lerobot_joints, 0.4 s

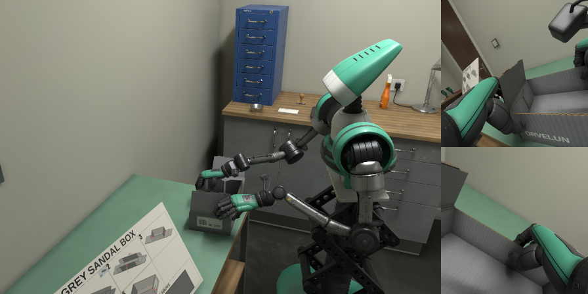R joints 39 10 -47 86 -8 -57 60, 615 29 59, 35 21 -91, 93 -4 35, 0, tips 16 41 122, 22 53 126, 6 51 125, -13 49 122, -28 50 110. L joints -6 19 -13 128 -25 -52 55, 499 206 88, 57 -5 -82, -78 -34 -52, 70, tips 13 -6 124, 19 -94 125, 4 -87 125, -12 -88 121, -28 -88 110. Torso joints 263. Base. Camera 438 1374 926, 7 -90 -43, -100 -8 2
{"right_j1.pos": 39.4, "right_j2.pos": 9.7, "right_j3.pos": -47.5, "right_j4.pos": 86.2, "right_j5.pos": -7.8, "right_j6.pos": -56.5, "right_j7.pos": 59.6, "right_grip.pos": 0, "right_thumb_x.pos": 16.3, "right_thumb_y.pos": 40.7, "right_thumb_z.pos": 122.0, "right_index_x.pos": 21.8, "right_index_y.pos": 52.8, "right_index_z.pos": 125.7, "right_middle_x.pos": 5.5, "right_middle_y.pos": 51.0, "right_middle_z.pos": 125.0, "right_ring_x.pos": -12.6, "right_ring_y.pos": 49.0, "right_ring_z.pos": 122.1, "right_little_x.pos": -27.6, "right_little_y.pos": 50.1, "right_little_z.pos": 109.9, "left_j1.pos": -6.4, "left_j2.pos": 18.9, "left_j3.pos": -12.8, "left_j4.pos": 127.5, "left_j5.pos": -24.5, "left_j6.pos": -51.6, "left_j7.pos": 55.1, "left_grip.pos": 72, "left_thumb_x.pos": 12.6, "left_thumb_y.pos": -5.6, "left_thumb_z.pos": 124.1, "left_index_x.pos": 18.6, "left_index_y.pos": -93.5, "left_index_z.pos": 125.2, "left_middle_x.pos": 4.0, "left_middle_y.pos": -86.7, "left_middle_z.pos": 124.8, "left_ring_x.pos": -12.2, "left_ring_y.pos": -87.5, "left_ring_z.pos": 121.4, "left_little_x.pos": -28.1, "left_little_y.pos": -88.0, "left_little_z.pos": 109.5, "t1.pos": 263.3, "forward.pos": 0.0, "left.pos": 0.0, "turn_left.pos": 0.0}

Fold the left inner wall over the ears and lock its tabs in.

{"right_j1.pos": 39.0, "right_j2.pos": 9.4, "right_j3.pos": -47.8, "right_j4.pos": 84.9, "right_j5.pos": -8.2, "right_j6.pos": -56.1, "right_j7.pos": 60.1, "right_grip.pos": 0, "right_thumb_x.pos": 18.9, "right_thumb_y.pos": 67.9, "right_thumb_z.pos": 108.0, "right_index_x.pos": 19.0, "right_index_y.pos": 32.5, "right_index_z.pos": 115.9, "right_middle_x.pos": 5.1, "right_middle_y.pos": 41.5, "right_middle_z.pos": 120.2, "right_ring_x.pos": -11.6, "right_ring_y.pos": 44.3, "right_ring_z.pos": 119.6, "right_little_x.pos": -27.3, "right_little_y.pos": 48.4, "right_little_z.pos": 109.4, "left_j1.pos": -4.3, "left_j2.pos": 20.8, "left_j3.pos": -12.4, "left_j4.pos": 125.7, "left_j5.pos": -20.7, "left_j6.pos": -50.7, "left_j7.pos": 53.7, "left_grip.pos": 82, "left_thumb_x.pos": 15.3, "left_thumb_y.pos": -0.5, "left_thumb_z.pos": 124.0, "left_index_x.pos": 20.9, "left_index_y.pos": -95.9, "left_index_z.pos": 125.3, "left_middle_x.pos": 4.0, "left_middle_y.pos": -91.4, "left_middle_z.pos": 124.8, "left_ring_x.pos": -12.2, "left_ring_y.pos": -92.1, "left_ring_z.pos": 121.4, "left_little_x.pos": -27.1, "left_little_y.pos": -91.2, "left_little_z.pos": 108.8, "t1.pos": 262.7, "forward.pos": 0.0, "left.pos": 0.0, "turn_left.pos": 0.0}
